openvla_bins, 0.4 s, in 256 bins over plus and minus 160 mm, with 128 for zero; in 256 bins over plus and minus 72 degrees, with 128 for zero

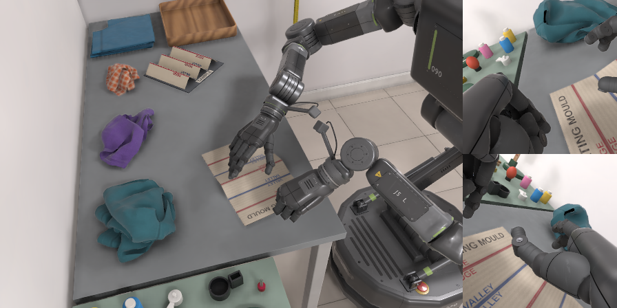R 58 36 987, -14 88 44, -64 26 -72, 40, tips 72 73 92, 22 135 105, 3 122 123, -15 95 122, -31 64 103. L 119 126 896, -23 58 78, 87 -23 43, 0, tips 21 -44 80, 17 -48 124, 6 -44 74, -10 -40 66, -22 -38 59. Base. Camera 1505, -6 -70 -71

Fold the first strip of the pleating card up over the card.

128 128 128 128 128 128 44 123 126 130 125 107 143 128 105 138 129 122 131 125 138 124 128 128 128 128 128 128 0 128 128 128 128 128 128 128 128 128 128 128 128 128 128 128 128 128 128
